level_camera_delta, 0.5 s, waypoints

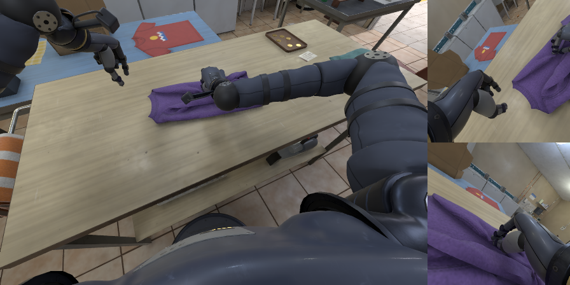R -31 404 495, -17 87 47, -18 -49 85, 0, tips 15 39 125, 25 47 125, 7 51 126, -10 43 56, -22 42 51. L -263 290 408, 0 100 0, -2 0 -100, 18, tips 15 -24 125, 15 -70 126, 7 -44 75, -10 -40 66, -22 -39 60. Base. Head -15 58. Camera 1292, 0 85 53, 100 0 0

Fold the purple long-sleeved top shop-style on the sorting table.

R500496498500500500524t500488499i499519500m499515499r500497509l501497508 L499500500500502500499t500500500i500500500m500500500r500500500l500500500 B500500500
